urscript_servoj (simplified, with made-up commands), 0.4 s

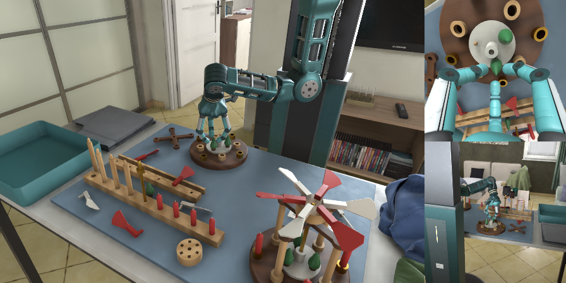R joints 48 -8 113 -42 -104 -97, 190 -231 93, -1 -1 -100, 79 61 -1, 28, tips 0 -22 151, 20 11 151, -19 11 152. Torso joints 777. Base. Camera 892 179 566, -74 -43 -52, -51 86 1
servoj([0.8338, -0.1315, 1.9646, -0.7378, -1.8196, -1.6926])
rq_move(207)
set_thumb([0.000, -0.022, 0.151])
set_index([0.020, 0.011, 0.151])
set_middle([-0.019, 0.011, 0.152])
set_torso([0.777])
set_base([0.000, 0.000, 0.0000])

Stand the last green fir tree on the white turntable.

servoj([0.7355, 0.0219, 1.8790, -0.7410, -1.9428, -1.5565])
rq_move(201)
set_thumb([0.000, -0.023, 0.152])
set_index([0.021, 0.012, 0.152])
set_middle([-0.021, 0.012, 0.152])
set_base([0.000, 0.000, 0.0003])
